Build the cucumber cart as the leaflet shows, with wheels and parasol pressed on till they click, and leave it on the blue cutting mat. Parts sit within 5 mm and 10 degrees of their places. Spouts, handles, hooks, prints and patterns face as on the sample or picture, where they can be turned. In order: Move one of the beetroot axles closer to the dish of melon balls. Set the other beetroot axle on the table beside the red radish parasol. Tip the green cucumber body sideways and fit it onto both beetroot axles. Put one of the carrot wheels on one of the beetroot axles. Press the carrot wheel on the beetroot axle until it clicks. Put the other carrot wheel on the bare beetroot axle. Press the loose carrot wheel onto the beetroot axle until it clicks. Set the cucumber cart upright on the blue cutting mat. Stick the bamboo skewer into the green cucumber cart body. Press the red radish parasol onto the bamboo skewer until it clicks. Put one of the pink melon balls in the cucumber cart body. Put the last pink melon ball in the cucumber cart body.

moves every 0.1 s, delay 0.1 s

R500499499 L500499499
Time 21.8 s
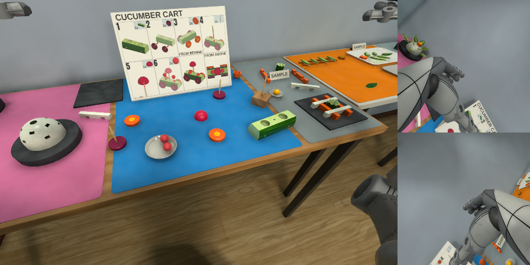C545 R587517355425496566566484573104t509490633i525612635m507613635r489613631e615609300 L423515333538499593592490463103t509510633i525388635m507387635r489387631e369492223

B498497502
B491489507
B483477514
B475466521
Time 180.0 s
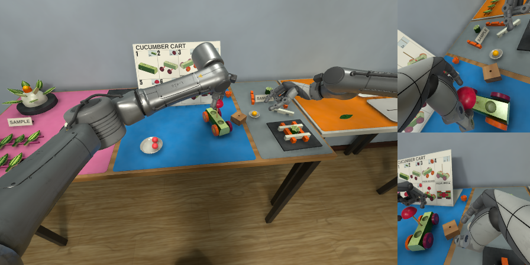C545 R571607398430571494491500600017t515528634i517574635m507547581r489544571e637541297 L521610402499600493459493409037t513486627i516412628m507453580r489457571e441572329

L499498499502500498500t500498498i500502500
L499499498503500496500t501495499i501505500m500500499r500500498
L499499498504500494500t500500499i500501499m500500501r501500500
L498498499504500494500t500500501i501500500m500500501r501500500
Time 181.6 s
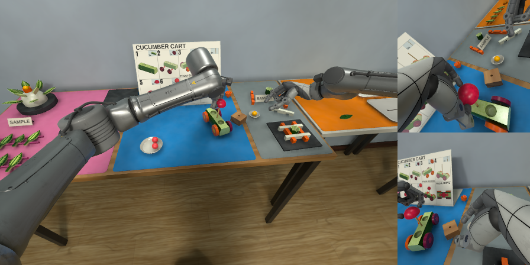C545 R571607398430571494491500600017t515528634i517574635m507547581r489544571e637541297 L521610403507600499459502409024t515477622i517420624m507453580r489456571e436576327

Lt500501500i500501499
Lt500498499i501504498m500500498r500500498
Lt500497498m500500496r500500497
Lt501494499i501506499r500500497
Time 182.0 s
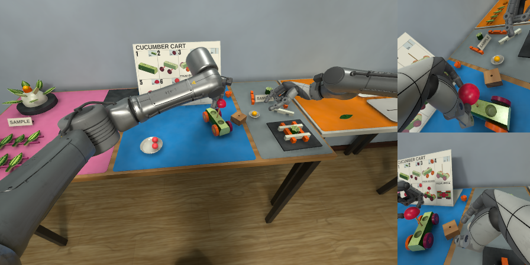C545 R571607398430571494491500600017t515528634i517574635m507547581r489544571e637541297 L521610403507600499459502409023t515477622i517422624m507453579r489456570e436576328

Lt500494499m500500497r500500497
Lm500500497r500500497
Lt500495499m500500497r500500497
Lt500495499m500500497r500500497
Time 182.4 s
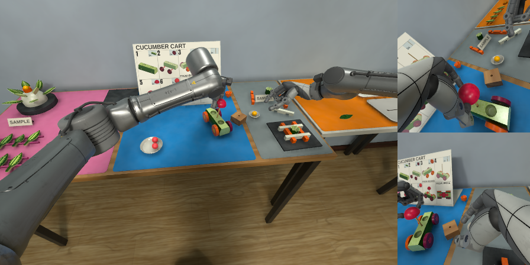C545 R571607398430571494491500600017t515528634i517574635m507547581r489544571e637541297 L521610403507600499459502409022t515476622i517423624m507453574r489456566e436576327

Lt500495499m500500497r500499497
Lt500498499i500502499m500500499r500500499
Lt500501500i500499500m500500502r500500502
hold
Lt500501500
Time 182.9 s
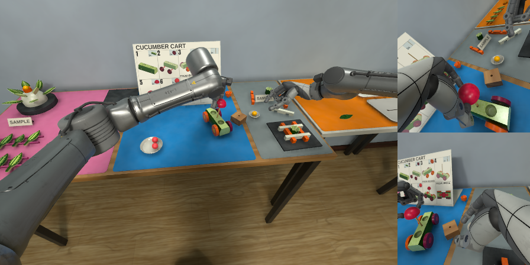C545 R571607398430571494491500600017t515528634i517574635m507547581r489544571e638541297 L521610403507600499459502409023t515477622i517422624m507453572r489456564e436576327

Lt500501500i500499500
Lt500502500i500498500
Lt499505502i499494501m500500501
Li499495502m500500503r500501503
Lm500500504r500501504
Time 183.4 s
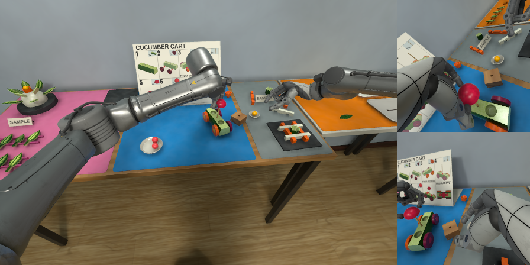C545 R571607398430571494491500600017t515528634i517574635m507547581r489544571e638541297 L521610403507600499459502409028t515480623i517419624m507453574r489456566e436576327

Lm500500504r500500504
L501499498m500500503
L503499498
L504499497m500500501r500500501
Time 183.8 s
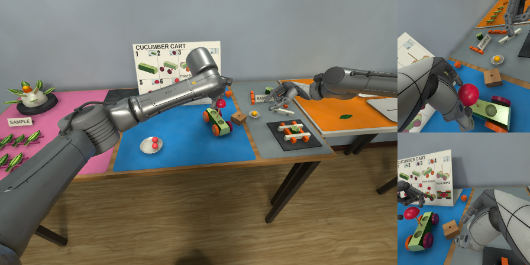C545 R571607398430571494491500600017t515528634i517574635m507547581r489544571e638541297 L521610403507600499459502409032t514483624i516415626m507453579r489456570e436576327

L504499496
L503499496
hold
hold
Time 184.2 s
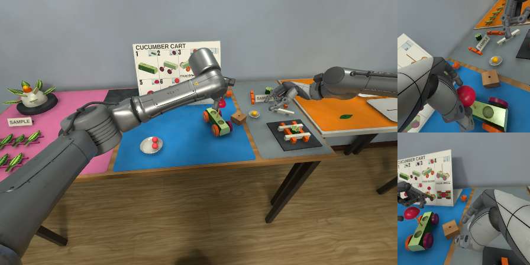C545 R571607398430571494491500600017t515528634i517574635m507547581r489544571e637541297 L523610402507600499459502409032t514483624i516415626m507453580r489456571e437576328

Lt500499498i500502498
Lt501495498i501505498
Lt501492498i501508498
Lt501490499i501510499
Lt500501501i500502499
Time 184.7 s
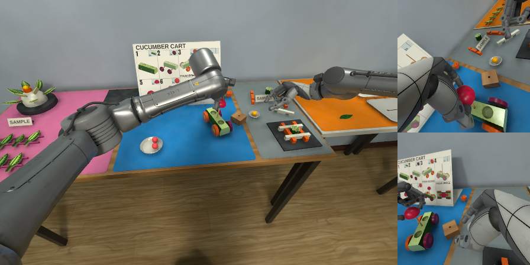C545 R571607398430571494491500600017t515528634i517574635m507547581r489544571e637541297 L523610402507600499459502409025t515478622i517421624m507453580r489456571e437576328

Lt499501501i500503499m500500499r500500499
Lm500500497r500500497
Lt500497499m500500496
Lr500500497
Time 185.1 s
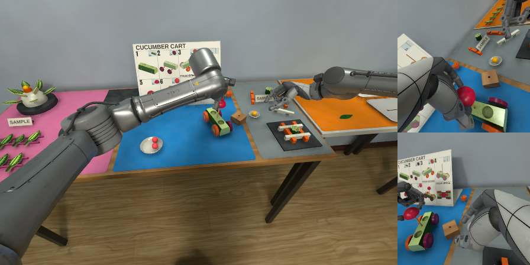C545 R571607398430571494491500600017t515528634i517574635m507547581r489544571e637541298 L523610402507600499459502409027t514481623i517422623m507453578r489456569e437576328

Lm500500497r500499497
Lt500496499i500503500
hold
hold
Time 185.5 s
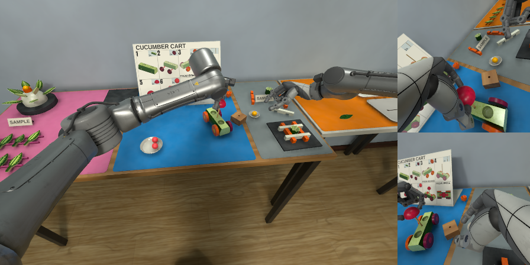C545 R571607398430571494491500600017t515528634i517574635m507547581r489544571e637541297 L523610402507600499459502409026t515479622i517422624m507453574r489455566e437576328

L498499499
hold
L496499500
L495499501
L495499501
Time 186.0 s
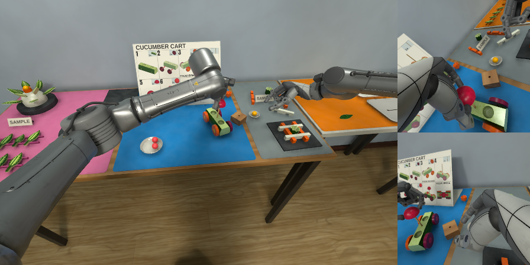C545 R571607398430571494491500600017t515528634i517574635m507547581r489544571e637541298 L523610402507600499459502409026t515479622i517422624m507453574r489455566e437576328

L496499500
L497499499
hold
hold
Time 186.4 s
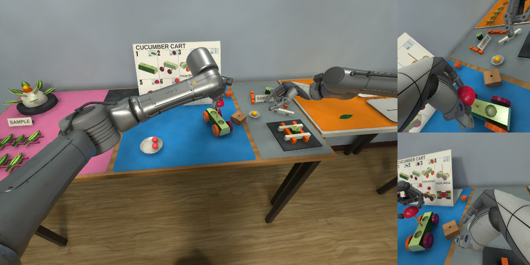C545 R571607398430571494491500600017t515528634i517574635m507547581r489544571e638541298 L521610403507600499459502409026t515479622i517422624m507453574r489455566e436576327

hold
hold
hold
hold
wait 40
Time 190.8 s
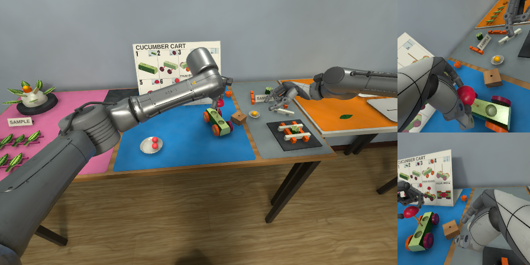C545 R571607398430571494491500600017t515528634i517574635m507547581r489544571e637541297 L521610403507600499459502409025t515479622i517422624m507453574r489455566e436576327

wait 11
Li500504499
hold
hold
hold
hold
hold
hold
L499500499t500495499i501506498
Lt501486497i502515495
L499502499t502476494i504524490m500500498r500500498
L499503499t502471492i505527488m500500497r500499497
L499505498t502472492m500500497
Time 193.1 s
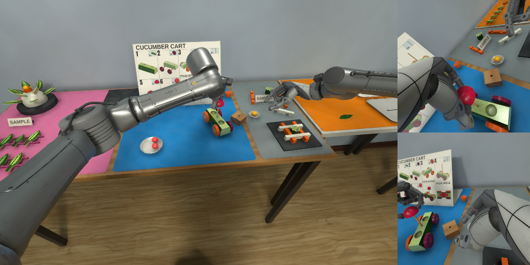C545 R571607398430571494491500600017t515528634i517574635m507547581r489544571e637541298 L521610403507600499459502409024t515478622i517423623m507453574r489455565e436576328

L499507498t502471492i505528487m500500497r500499497
L499509499t502472492m500499497
L499510499t502472492r500499498
L499512499t502472493m500499498
